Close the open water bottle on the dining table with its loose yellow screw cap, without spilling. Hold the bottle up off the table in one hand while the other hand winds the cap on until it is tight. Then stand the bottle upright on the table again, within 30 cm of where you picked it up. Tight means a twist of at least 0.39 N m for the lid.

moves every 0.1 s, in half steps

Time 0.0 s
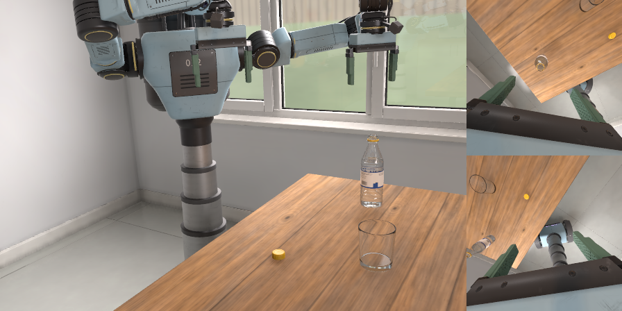C516 R490536515499600500402499480110e417493526 L590545557501600500402501480110e601513628

hold
R503506497497500500500 L501506501492502499500
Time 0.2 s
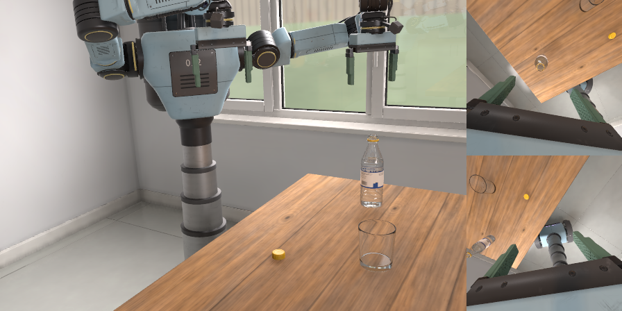C516 R490536515499600500402499480110e417493526 L590545557501600499402501480110e601513628

R509518492493498498493 L502516506479504500500
R515530487488496495500 L506522510469508501500
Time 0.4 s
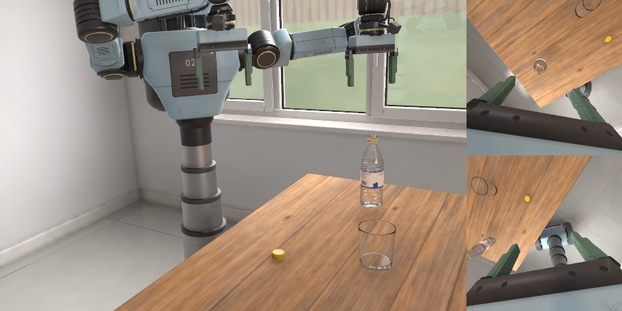C516 R491537514500600498402500480103e418493526 L590546557501600492402499482110e601517631

R521540481483494493496 L508524512466508501500
R523548477481494493500 L506526510465508499500
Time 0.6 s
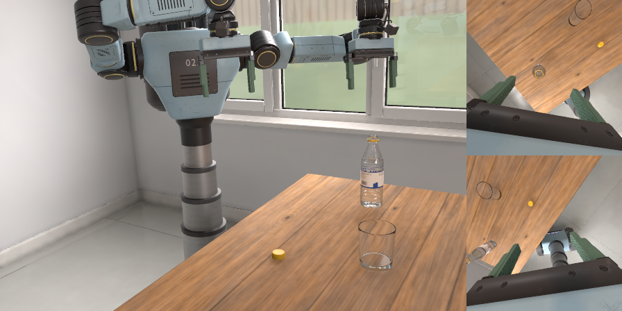C516 R494543512503599490403501477099e418495525 L591550559500597476401496486110e601526638

R524550476481494493495 L504524510463508501500
R524550476481494493500 L505524512463508501500
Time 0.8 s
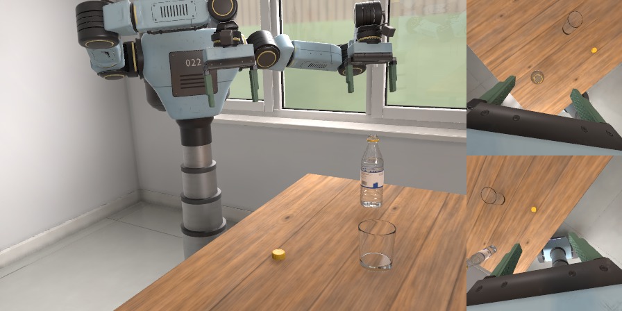C516 R496548509506598483403501475094e418497524 L591552560499593463401494490110e598536644

R525550477478494493495 L505524512466508501500
R524550476478494493500 L505522512466510501500
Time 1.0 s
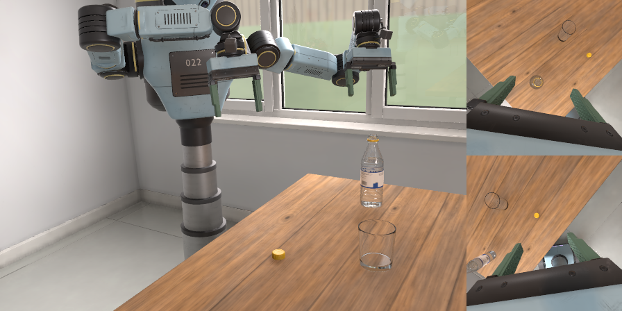C516 R499554507509596475404502472089e419499524 L592555561497587452400493494110e594545650

R525550477479492492496 L505522512463510501500
R525550477479492492500 L505522512463508501500
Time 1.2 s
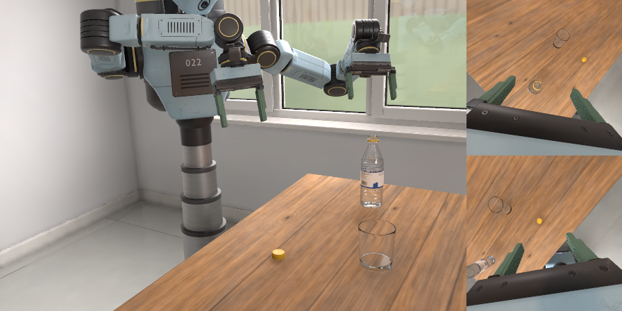C516 R502559504512594468405502470085e420502523 L593557562495580440400493499110e588555655

R524550476479494492495 L505522512466508501500
R526550475481494493500 L505522512466508501500
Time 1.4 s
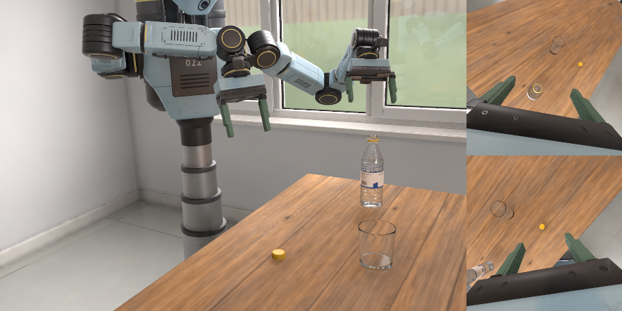C516 R504565502516591462406503467080e421504523 L593559564493572431400492503110e581562659

R527550476479494494495 L502520511463510501500e431554540
R525548477478494493500 L503518513463510501500e433538545
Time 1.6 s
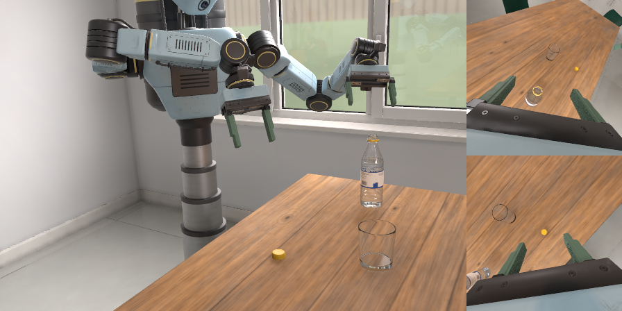C516 R507570499518587455406501465075e423507523 L594561565490561422401493508110e574569663

R524546479479494492496 L505518514464508502500e437530540
R524548476479492492500 L503518516464508502500e440522537
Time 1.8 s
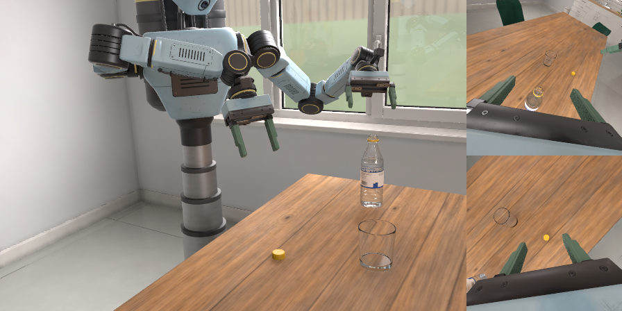C516 R510575497522583449407502462071e425510523 L594563567487550414401493511110e567572668

R526550475479492492496 L502518514463510501500e453492552
R524546479481494493500 L503518516465510499500e470456566
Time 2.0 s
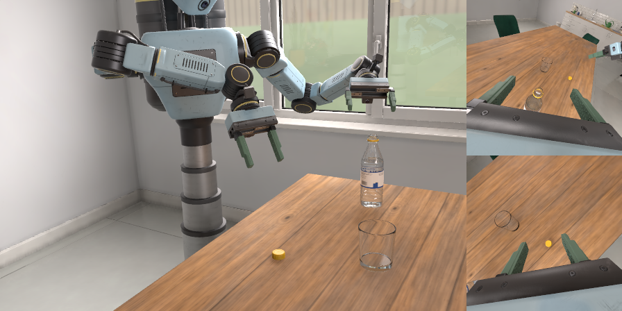C516 R513581494526578443409501460067e426514523 L594565568483538409401495516110e562572673

R522542483481494493500 L506516519465508499500e482444561
R518534484485496495500 L506516519465506499500e487456543
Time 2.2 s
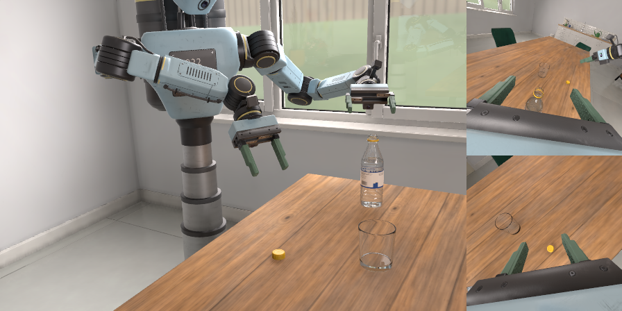C516 R515585492529574439409500458067e429517523 L595567570481526405402497519110e560566680

R512526487489498496500 L506514516467506499500e493476525
R507514493493498498500 L504508510477504499500e498488510
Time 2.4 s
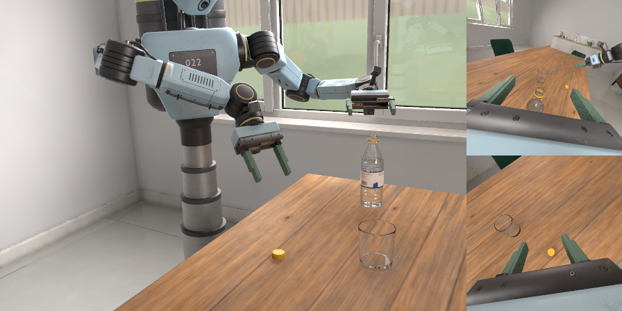C516 R516587491530571436410500457067e430520523 L596569572479516404402499521110e559563683

R503506497497498500497
R500500500499500499497 L499500501497502500500
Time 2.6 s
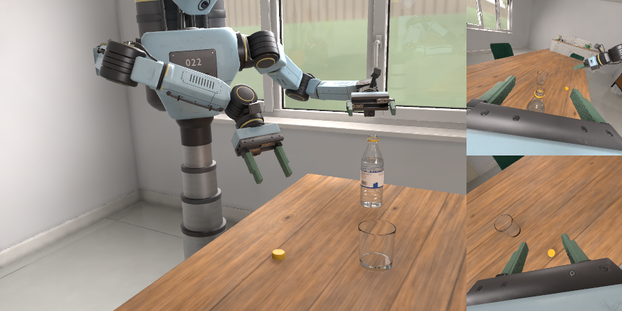C516 R516587491531571436410500457067e430520523 L596569572479514403402500521110e559562683

R500500500500500500497
R500500500
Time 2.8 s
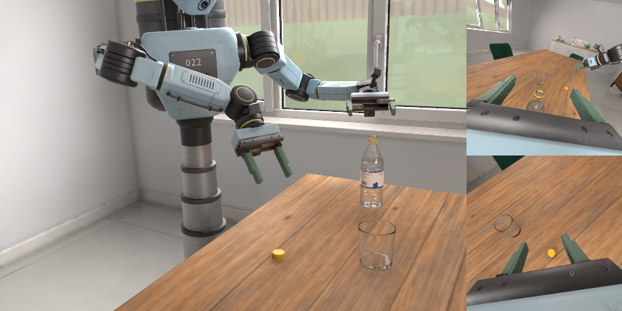C516 R516588491531571436410500457067e430520523 L596569572478514403402500522110e559563683

hold
L499498499
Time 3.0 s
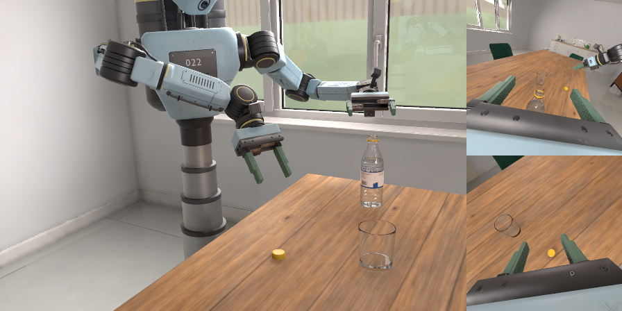C516 R516588491531571436410500456064e430520523 L596569572478514403402500522110e559563683

hold
hold
hold
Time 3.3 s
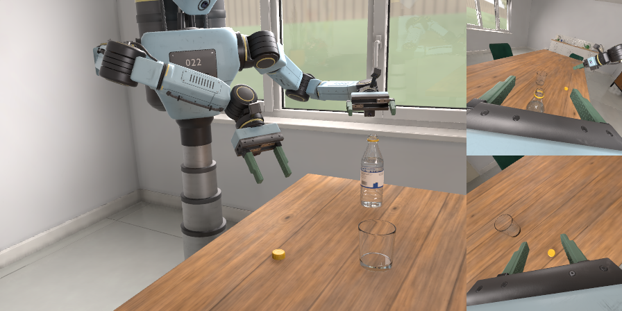C516 R516588491531571436410500457064e430520523 L596569572478514403402500522110e559562683

R500504500 L500504500
R500514500e500510500 L500514500e501512501
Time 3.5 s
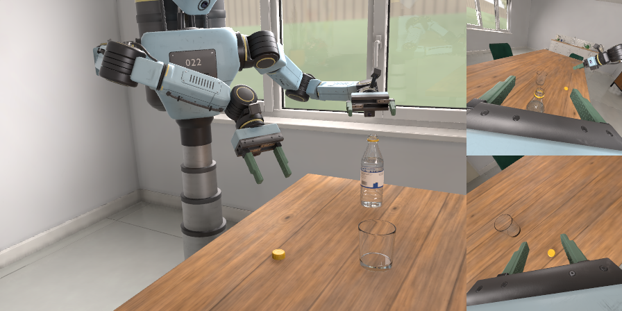C516 R516588491531571436410500457064e430520523 L596569572478514403402500522110e559563683

R500528500e500526500 L500528500e501526501
R500540500e499538499 L500540500e500538500
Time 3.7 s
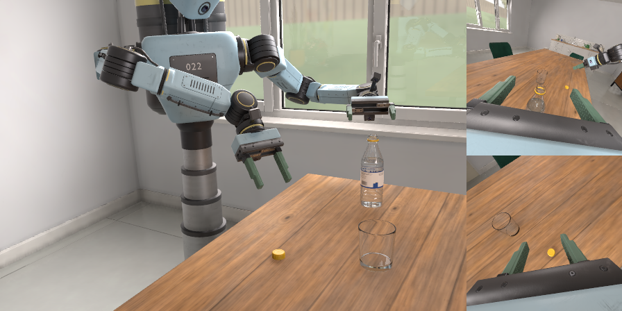C516 R516592491531571436410500456064e431523524 L596573572478514403402500522110e559565683

R500548500e500544500 L500548500e497544500
R500552500e500548500 L500552500e497546500
